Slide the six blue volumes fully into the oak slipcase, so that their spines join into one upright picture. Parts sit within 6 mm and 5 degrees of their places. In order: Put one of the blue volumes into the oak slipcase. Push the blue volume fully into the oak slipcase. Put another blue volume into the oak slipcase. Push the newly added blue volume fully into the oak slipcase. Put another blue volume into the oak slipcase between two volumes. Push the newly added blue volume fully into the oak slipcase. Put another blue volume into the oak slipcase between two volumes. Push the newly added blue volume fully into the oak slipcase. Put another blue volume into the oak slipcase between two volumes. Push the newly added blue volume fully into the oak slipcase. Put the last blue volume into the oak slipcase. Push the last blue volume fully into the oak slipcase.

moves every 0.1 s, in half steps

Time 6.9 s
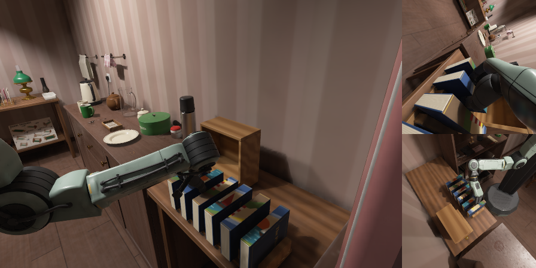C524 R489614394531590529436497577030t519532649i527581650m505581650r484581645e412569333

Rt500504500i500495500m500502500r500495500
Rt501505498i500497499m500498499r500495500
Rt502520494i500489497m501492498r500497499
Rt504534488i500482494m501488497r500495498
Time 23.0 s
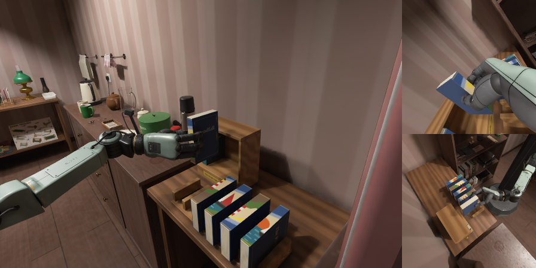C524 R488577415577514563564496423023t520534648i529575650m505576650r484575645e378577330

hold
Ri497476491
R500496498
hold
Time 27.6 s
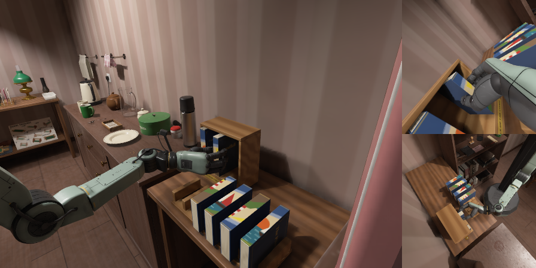C524 R509603431577513563564498423026t520531649i528576651m505576650r484576646e394595350

Rt500501500i500501500m500502500r500502500
Rt500500499i500501500r500502500
Rt500497500i500505500m500505500r500505500
Rt500496500i500507500r500506500
Rt500498500i499505499
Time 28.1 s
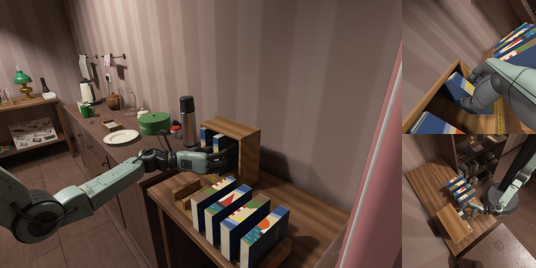C524 R509603431577513563564498423034t519529648i528582650m505581650r484581646e394595350

Rt500501500i499501500
R493500495i499499500
R481500484
R470500476
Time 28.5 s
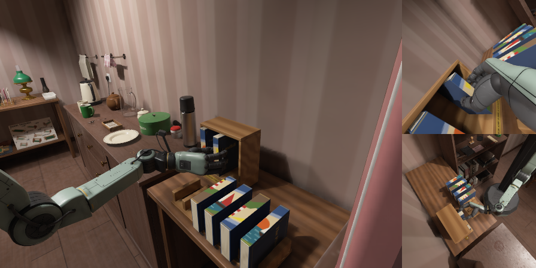C524 R507603430576513563564498423034t520530648i527583650m505582650r484584646e392595348

R465500471
R465500481
R469500502
R474500518
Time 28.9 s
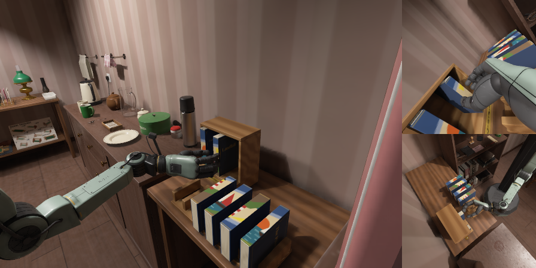C524 R500603426576513563564498423034t520530648i527583650m505582650r484584646e387598343

R483500525
R495500526
R510500520
R517500515500500502500
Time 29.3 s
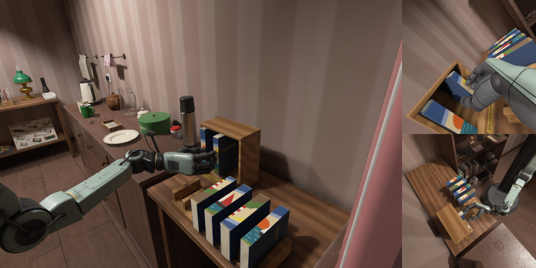C524 R498603431577513563564498423034t520530648i527582650m505582650r484584646e388597346

R519500516
R516500513
hold
hold
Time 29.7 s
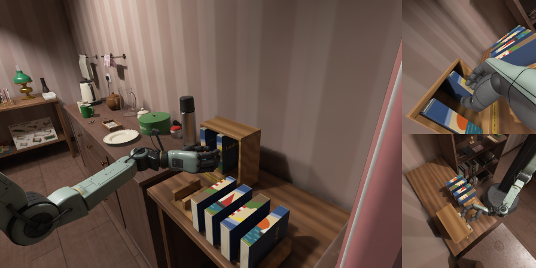C524 R501603434577513563563499423034t520530648i527582650m505582650r484584646e391595349

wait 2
Ri500500499
hold
R500502502
hold
Ri500500501
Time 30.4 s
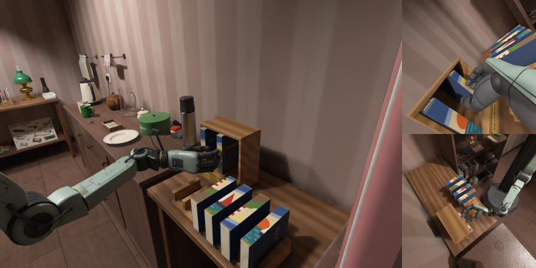C524 R501603434577514563564499423034t520530648i527582650m505582650r484584646e391595350

hold
hold
R497498495492502509500t500498500i500503500m500502500r500502500
R496496489485504517500i500504500
R497490481479502525500i500502500
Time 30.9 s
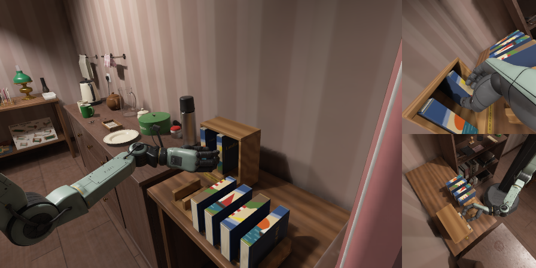C524 R501603432576522561562498422037t520528649i527584650m505584650r484585646e390596349

R501486472476502530500
R505484460473504534500
R513482454471504535500
R520480447469502537500
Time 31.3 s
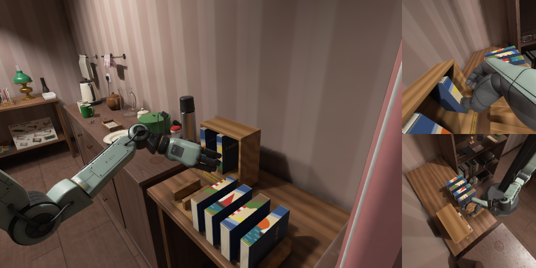C524 R502601424569551552561498421038t520528649i527585650m505584650r484585646e392595349

R524478439466500540500
R524478435465500544500
R527484432465500544500
R529488430465500544500
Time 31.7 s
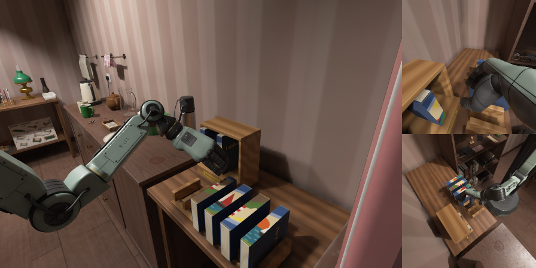C524 R507598407544584532562498422038t520528649i527585650m505584650r484586646e403591354

R530494428465500544500
R530498426465500544500
R530504424465500546500
R530506426467500545500
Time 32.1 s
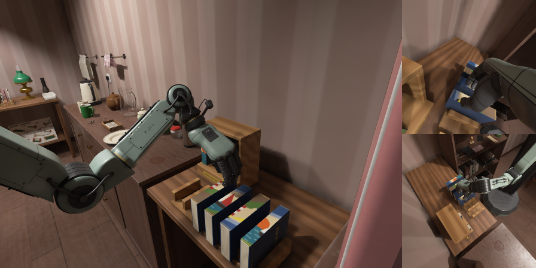C524 R512599390512599508563499423038t520528649i527585650m505584650r484586646e419582358

R527510434470500541500
R521514443473498536500
R514514460481498525500
R507512475487500516500
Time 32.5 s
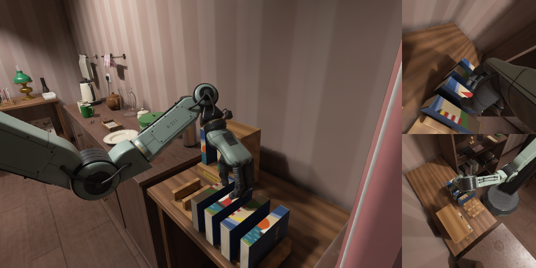C524 R515602378488599491564501423038t520528649i527585650m505584650r484586646e430573359

R502506488
hold
hold
R500516502
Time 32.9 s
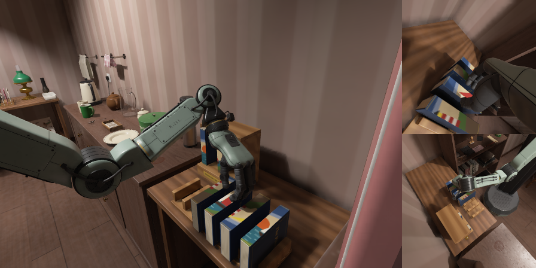C524 R515603377486598489564501423038t520528649i527585650m505584650r484586646e432572360

R502530502
R499528504500498500500
R497518507
R492512509500500498500
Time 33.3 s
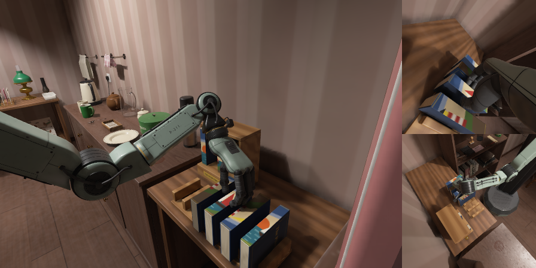C524 R515608378486598489564501424038t520528649i527585650m505585650r484586646e430574359

R490510508
R493514505498500498500
R498518502
R503518496498500500500
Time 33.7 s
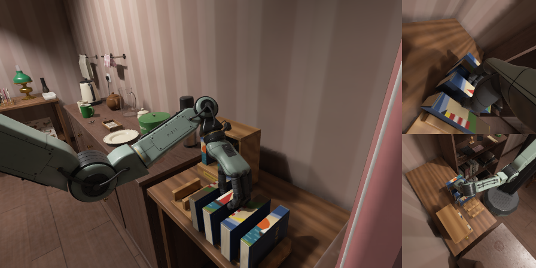C524 R514611379488599488564499423037t519528648i527585650m505584650r484586646e429575359

R507514493
Rm500501500
Rt500499501
hold
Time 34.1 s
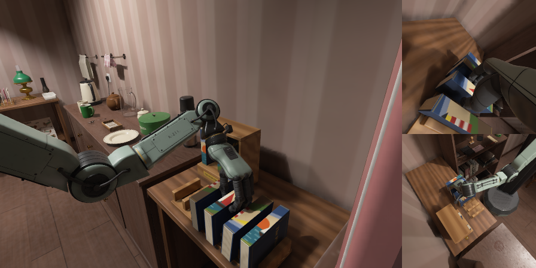C524 R515613378488598488564499423038t519528649i527585650m505585650r484586646e429575359

hold
Rt500499500
Rt500502500i500498500m500499500r500499500
Rt500506500i500495500m500495500r500495500
Rt500507500i500494500m500495500r500494500
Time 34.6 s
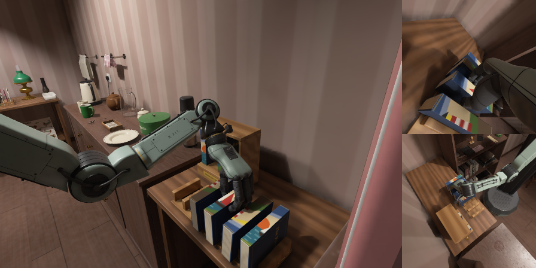C524 R514613378488598488564499423035t520530649i527583650m505584650r484584646e429575359

Rt500506500i500499500m500495500r500494500
Rt501511497i500494498m500498499r500495500
Rt502525492i500486496m500494498r500496499
Rt504538485i500479493m501490496r501493498
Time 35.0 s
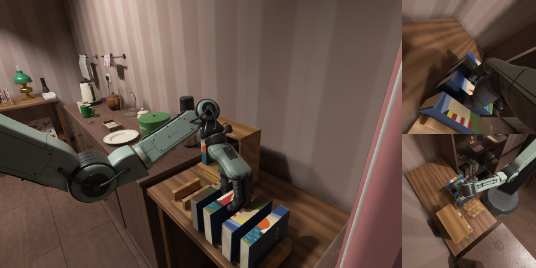C524 R514613378488598488564499424029t520533649i527581650m505581650r483580646e429575359

R500498500t504539484i500478493m501489496r501493498
R500494500i499476492m501488495
R500484502503500494500
R498474502507500487500t502538485
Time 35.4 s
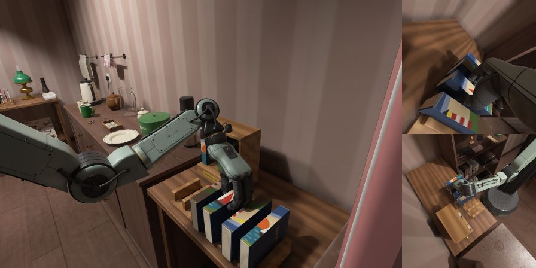C524 R515612378489599489565498424027t521534649i527581650m505580650r484579646e428575359

R495460503508500479500
R493444507511500476500
R492432509511498474500
R490428508511498474500
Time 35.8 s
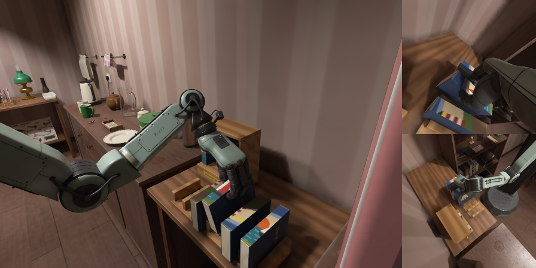C524 R514601380507600497564493424027t521534649i527581650m505580650r484579646e423580357

R488420510512498470500
R486406510513496464500
R477400514518496461500
R468402518523496455500
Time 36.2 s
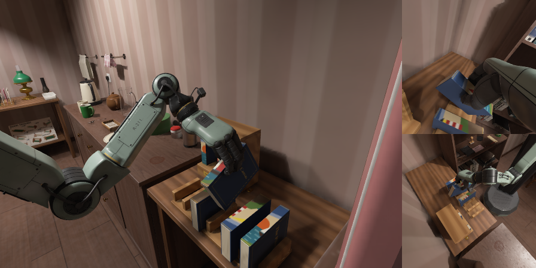C524 R512581383533594508563484424027t521534649i527581650m505580650r484579646e416584356

R457426533527494456500
R446456547530496459500
R436490559536496462500
R429520564540496463500
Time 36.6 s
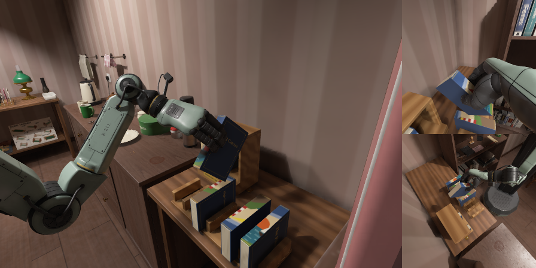C524 R502570394560574530561483422027t521534649i526581650m505580649r484579646e401592351

R434544561537496466500
R443560552534494470500t501538484m500489496
R450570548532494471500
R457574543531494473500
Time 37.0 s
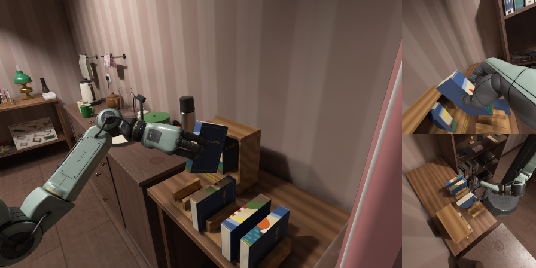C524 R489581407573548549560489421027t521534649i526581650m505580649r484579646e384599338

R464574540529494475500
R472572540526494478500
R480572543526494478500
R487558538521494484500
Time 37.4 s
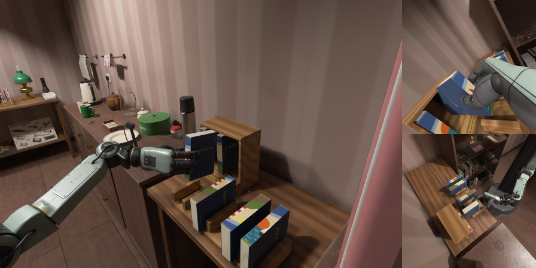C524 R483594415577526558561494421027t520534649i526581650m504580649r484579646e378600332

R494540529514494488500
R497520518509496494500
Rt500538484
hold
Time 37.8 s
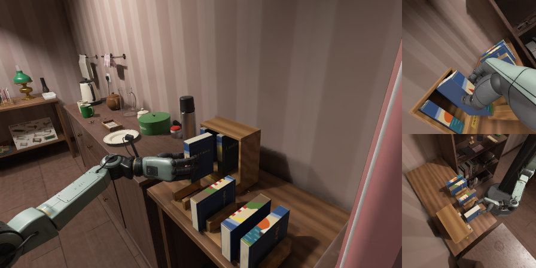C524 R482602421577514563564496423027t520534649i526581650m504580649r484579646e378600333

hold
hold
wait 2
R500496498
R500496498500500498500
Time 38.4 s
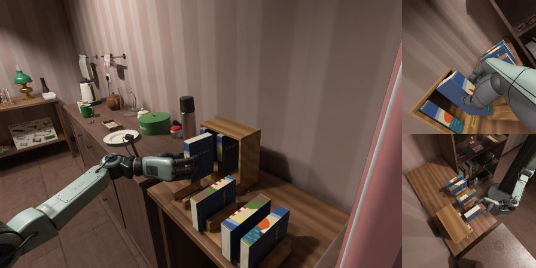C524 R482601421577515563564496423027t520534649i526581650m504580649r484579646e378600332

hold
hold
R507500505498498500500
R516502511
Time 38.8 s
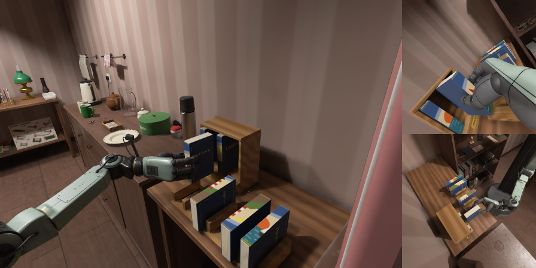C524 R483601421576515563564495423027t520534649i526581650m504580649r484579646e378600333

R518502514498498500500
R516502513
R516500513500500498500
R518500514
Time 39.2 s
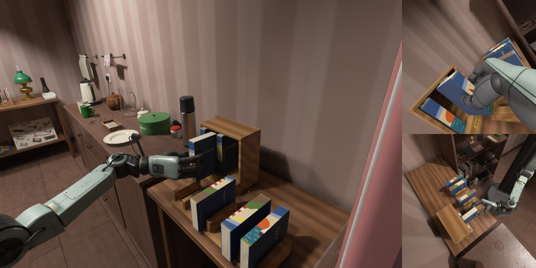C524 R486602424576515563565494424027t520534649i526581650m504580649r484579646e381600336

R521498516
R523498517500502500500
R525498519
R525500519
